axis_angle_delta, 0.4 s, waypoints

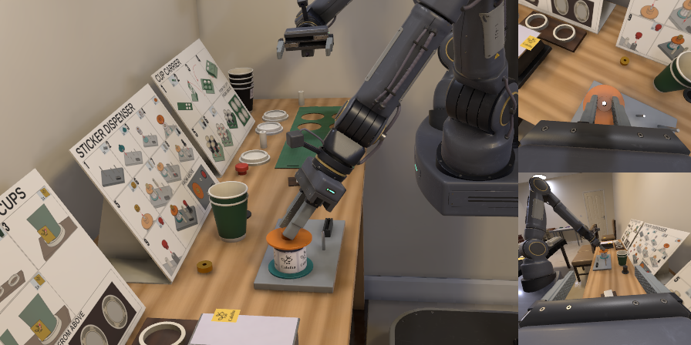R 450 -115 1074, -2 99 -15, 100 2 -3, 110. L 413 480 898, 56 21 -80, 34 -94 0, 26. Base. Camera 237 1505 1444, 19 -90 -39, -98 -18 -7

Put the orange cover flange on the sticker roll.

right rotation: 0.41 -0.91 -0.01 0.1
left position: 0.0 0.0 -0.9; rotation: 0.04 0.94 0.33 0.1; gripper: 4.3
base: 0.0 0.0 0.0
